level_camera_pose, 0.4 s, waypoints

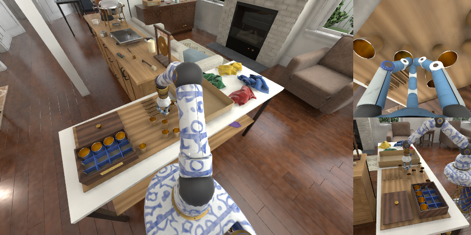R -79 690 615, 0 100 0, -57 0 -82, 0, tips 0 -8 146, 6 5 145, -5 5 145. Base. Camera 755, 0 77 64, 100 0 0
R480673404500600500443500418000t500500500i500500500m500500500 B500500500

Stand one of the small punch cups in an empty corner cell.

R476659398500600501437501423002t500515492i486490489m516489488
